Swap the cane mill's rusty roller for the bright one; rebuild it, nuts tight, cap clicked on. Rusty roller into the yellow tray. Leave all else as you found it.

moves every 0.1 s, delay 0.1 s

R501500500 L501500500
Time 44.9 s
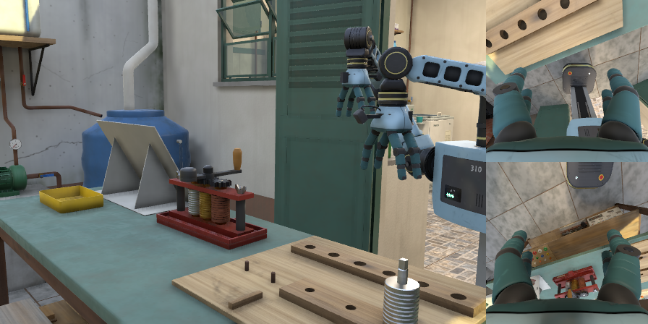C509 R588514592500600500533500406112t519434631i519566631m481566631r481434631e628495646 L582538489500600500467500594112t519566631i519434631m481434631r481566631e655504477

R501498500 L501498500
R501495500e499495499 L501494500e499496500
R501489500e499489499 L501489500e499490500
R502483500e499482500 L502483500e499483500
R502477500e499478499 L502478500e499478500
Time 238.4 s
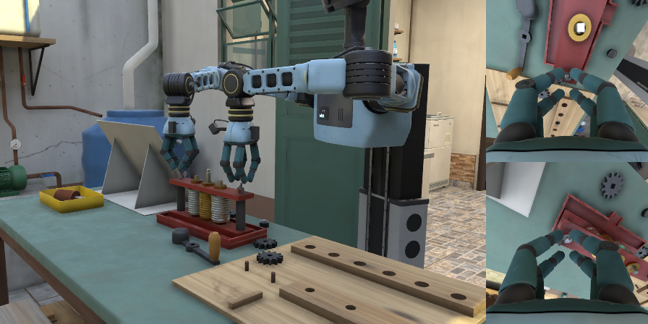C509 R459548562500600499598500479008t519488631i519512631m481512631r481489631e493486631 L502548517500600500546500589007t518512631i519488631m481489631r481512631e565490473

R501500501500433500500 L500499501500433500500
R501499501500432501500 L500500501499432500500
R501500501500432501500 L501500500499432500500
R501499501500433501500 L501499500499432500500
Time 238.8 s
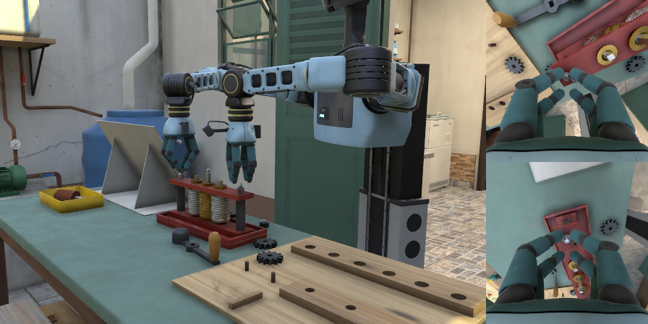C509 R459548562500600500582500558008t519488631i519512631m481512631r481488631e493486631 L502548517500600500466500594008t518512631i519488631m481489631r481512631e565488473

R501499501500433500500 L501499500500433501500
R501499501500433500500 L501499501500433501500e498496502
R501500501500434501500 L501500501500434500500
R501508501500451501500 L501507501500451500500
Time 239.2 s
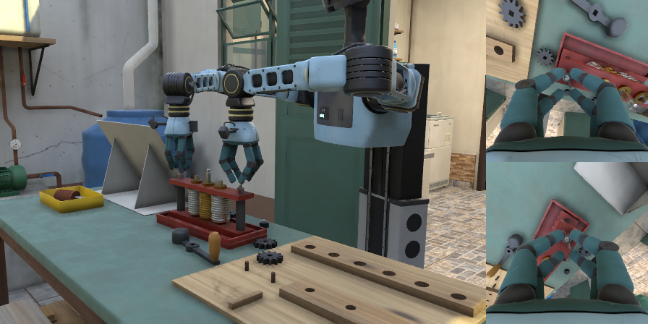C509 R459548562500600500513500599008t519488631i519512631m481512631r481488631e493488631 L502548517500600500408500539008t518512631i519488631m481489631r481512631e565488473

R501516501 L502516501500475500500
R501517501499510500500 L502517501500510500500
R501510501499539500500 L501510501500539500500
R501503501500559500500 L501503501500559500500
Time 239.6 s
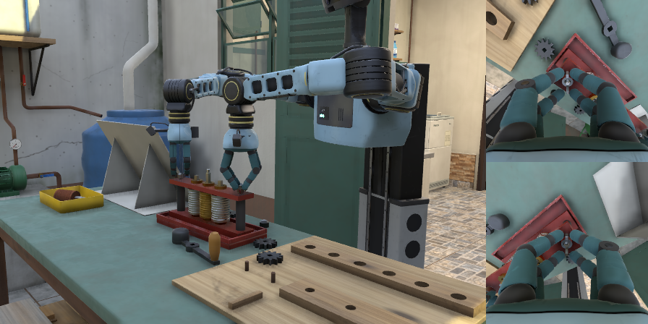C509 R459553562500600500491500600008t519488631i519512631m481512631r481488631e493491631 L502553517500600500402500518008t518512631i519488631m481489631r481512631e565489473

R502499501500566500500 L501500501500566500500
R502499501500567499500e501495496 L501499501500567500500e499500501
R501499501500567499500 L501499501500567500500
R501499501500568500500t500502499 L501499501500568500500r500498499
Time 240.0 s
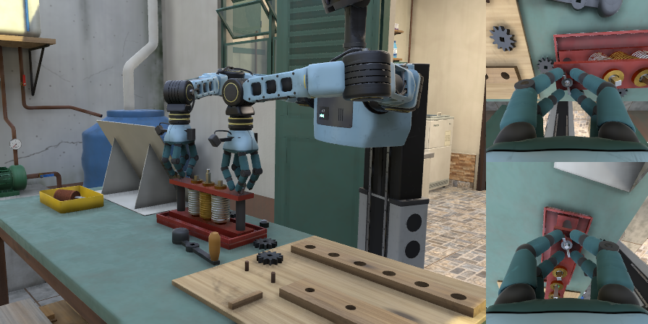C509 R459553562500600500565500576009t519487632i519512631m481513631r481488631e493490631 L502553517500600500443500582009t518512631i519487632m481489631r481513632e564490473

R501499501500568500500 L501500500500568500500
R501499501500568500500 L501500500500568500500i500502499
R501499501500567500500m500498500 L501499500500567500500e500500500
R501499500500567500500m500497499 L501499501500567500500i500503499r500497499
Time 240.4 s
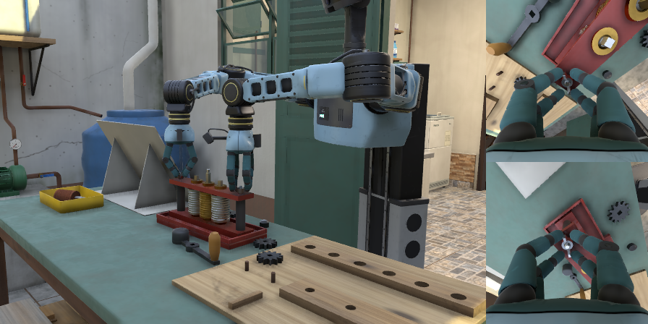C509 R459553562500600500600500504008t519487631i519512631m481514632r481488631e493488631 L502553517500600500523500597009t518512631i519487631m481489631r481514631e564491473

R501500500500568500500 L501499501500567500500
R501500501500568499500m500496499 L501499501500568500500i500503499
R501499501499568499500m500496499 L501500501500568500500r500496499
R501499501499567500500t499502500 L501500501500568500500e498501501
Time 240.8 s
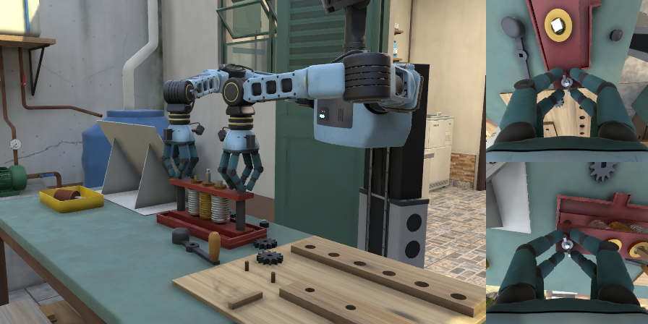C509 R459553562500600500570500429008t519488631i519512631m481513632r481488631e493487631 L502553517500600500587500549009t518512631i519487631m481489631r481513631e564491473

R501499501500566500500 L501499501500566500500i500504499
R501492501500549500500 L501491501500549500500r500497499
R501483501 L501483501500525500500
R501482501500490500500m500497498 L501482501500490500500
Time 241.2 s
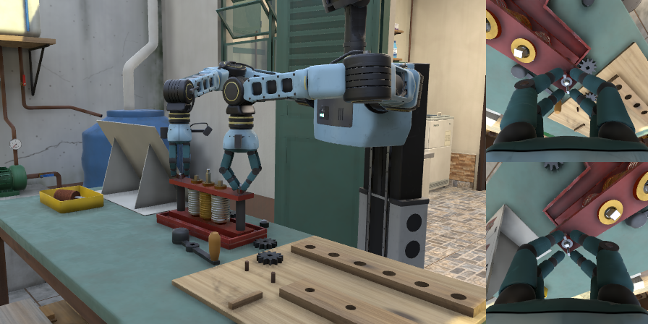C509 R459552562500600500507500400008t518488631i519512631m481512631r481488631e493485630 L502552517500600500598500480008t518512631i519488631m481489631r481512631e565491473

R502489501500461500500 L501489501500461500500r500498499
R501497501500441500500t501499500m500501500 L501497501500442500500i500499500r500501500e498496502
R501500501500434500500e500504498 L500500501500434500500r500502501
R500500501500433500500m500502501 L500500500500433500500
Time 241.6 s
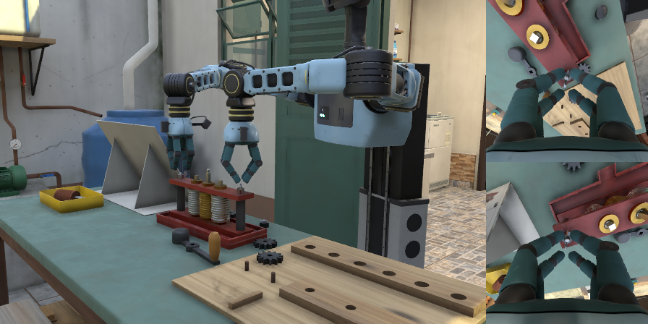C509 R459549562500600500550500414007t518489631i519512631m481510630r481488631e494484631 L502548517500600500597500526006t518512631i519490631m481489631r481510630e565490473

R501499501500433501500 L501499500500432500500
R502499501500433501500 L502499500500433500500i500499500r500501500
R502499501500432501500 L502499501500432500500
R501499501500432500500 L501499501500433500500e499496501
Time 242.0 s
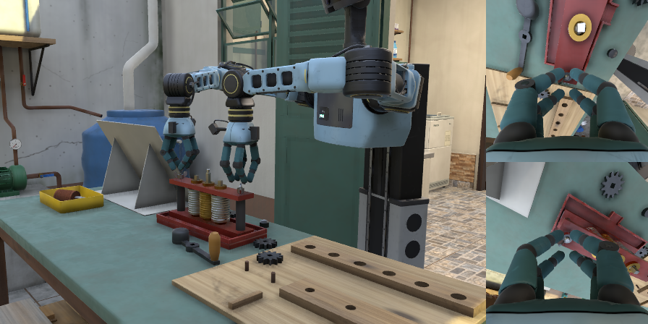C509 R459548562500600500598500478007t519488631i519512631m481511631r481488631e493485631 L502548517500600500546500589007t518512631i519488631m481489631r481512631e565489473

R501500501500432500500 L501499501500432500500
R501500501500433501500 L501499501499433501500
R501500501500433501500 L501500501499432501500
R501499501500433501500 L501500501500433500500e498496502
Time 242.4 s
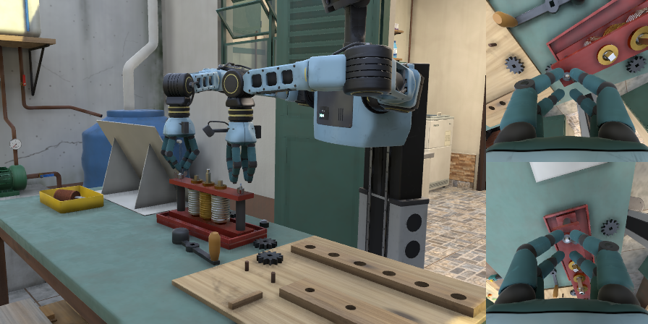C509 R459549562500600500582500558007t519488631i519512631m481511631r481488631e493487631 L502548517500600500466500594008t518512631i519488631m481489631r481512631e565488473

R501499501500432500500 L501500501500433500500
R501499501500432500500 L501499501500433500500
R501500501500434500500 L501499501500434500500
R501507501499451501500 L501507501500451500500
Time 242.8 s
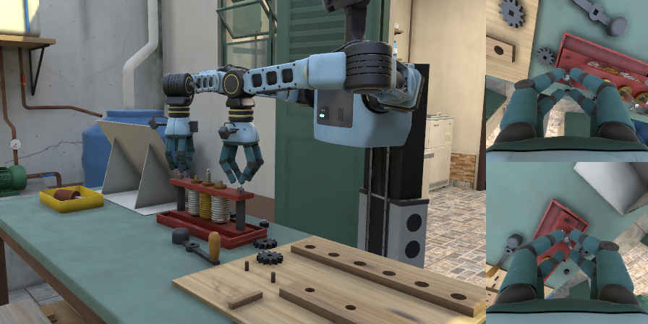C509 R459548562500600500513500599007t519488631i519512631m481511631r481488631e493489631 L502548517500600500408500539008t518512631i519488631m481489631r481512631e565486474

R501516501499475500500 L501516501
R501517501500510500500 L501517501500509500500
R501510501500540500500 L501510500500539500500
R501503501500559500500 L501503500500559500500e498502501
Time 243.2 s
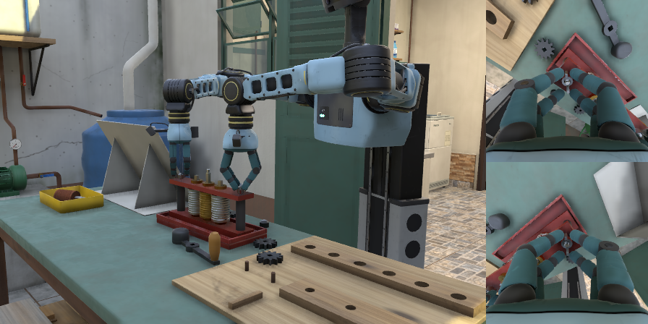C509 R459553562500600500491500600008t519488631i519512631m481512631r481488631e493491631 L502553517500600500402500518008t518512631i519488631m481489631r481512631e564488474

R502500501500566500500e501496498 L501499500500566500500
R501499501500567500500 L501499501500567500500
R501500501500567500500 L501499501500568501500
R501499501500567500500 L501500501500568501500i500502500r500498500
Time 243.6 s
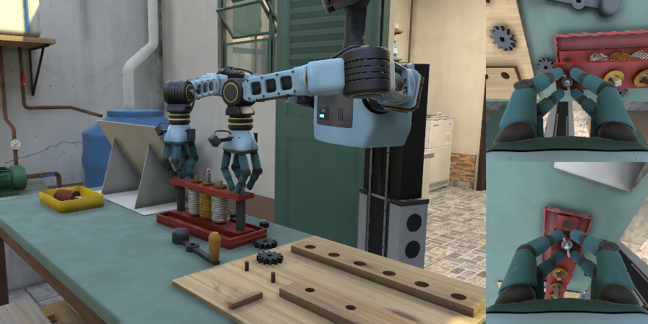C509 R459553562500600500565500576008t519487631i519512631m481513631r481488631e493490631 L502553517500600500443500582009t518512631i519487631m481489631r481514631e564489474

R501500501500568499500 L501500501500568500500r500497500e498501501
R501499501500568499500 L501500501500567500500r500497499
R501499501500568500500m500498500 L501499500500567500500r500497499
R501499501500568500500 L501500500500568500500i500503499
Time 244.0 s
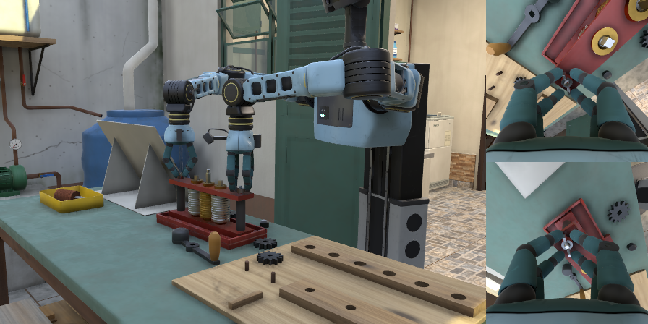C509 R459553562500600500600500504008t519487631i519512631m481513631r481488631e493489631 L502553517500600500523500597009t518512631i519486632m481489631r481513632e564489474

R501500501500567500500t499502499m500497499 L501499500500568500500r500497499
R501500501500567500500 L501500501500568500500i500504499e500501500
R501500501500567500500m500496499e502494497 L501499501500567500500
R501499500500568499500 L501499501500567500500
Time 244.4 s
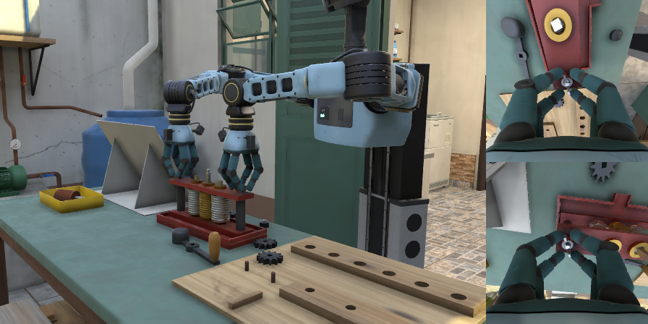C509 R459554562500600500570500429008t518488631i519512631m481513631r481488631e493488631 L502553517500600500587500549009t518512631i519487632m481489631r481513631e565491473

R501499501499566499500 L501499501500566500500r500497499
R501499501499549500500m500497499 L501500501500549500500
R501499501500527500500 L501500501500527500500i500504498r500497498
Rt501501500
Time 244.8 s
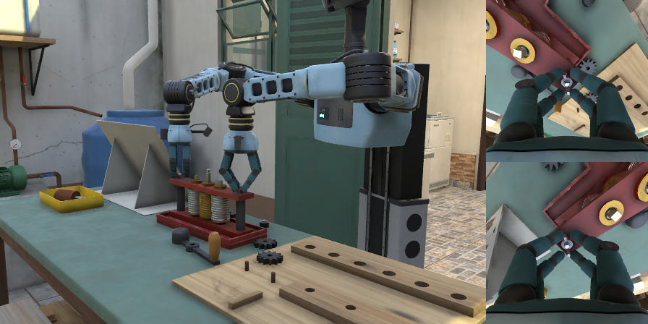C509 R459553562500600499507499400008t518488631i519512631m481512631r481488631e493486631 L502553517500600500598500480008t518512631i519488632m481489631r481512631e565491473

hold
Rm500497498
Rt500501500 Li500502499r500499500
R501497501 L501496501
